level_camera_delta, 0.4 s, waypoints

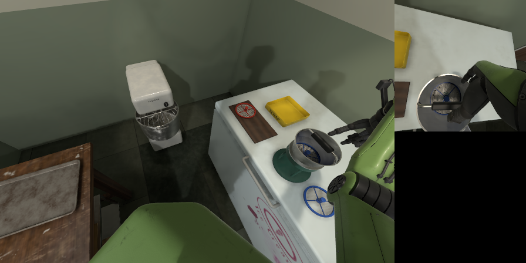R 521 461 286, -51 85 11, 85 52 -10, 51, tips 15 3 125, 15 95 126, 6 43 74, -10 40 66. Base. Camera 735, 0 83 56, 100 0 0

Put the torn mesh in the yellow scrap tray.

R568503378506519462484t500511500i500487500m500500500r500500500 B500500500
